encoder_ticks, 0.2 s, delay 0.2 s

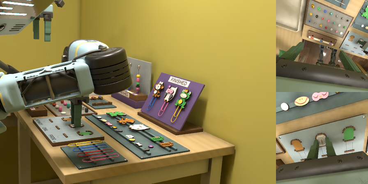R joints 146 36 -95 121 -74 87 -89, 426 -122 15, 0 0 -100, -12 -99 0, 21. L joints 168 38 -84 96 128 -115 68, 425 193 264, 0 0 -100, 0 -100 0, 110. Torso joints 236. Base. Camera -38 -1115 346, 57 80 -20, 82 -57 5
3706,2460,967,3430,1201,3043,1035,21,3958,2484,1092,3141,3506,739,2826,110,236,0,0,2048

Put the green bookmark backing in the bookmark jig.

3713,2477,977,3416,1213,3062,1008,21,3958,2484,1092,3141,3506,739,2826,110,236,0,0,2048
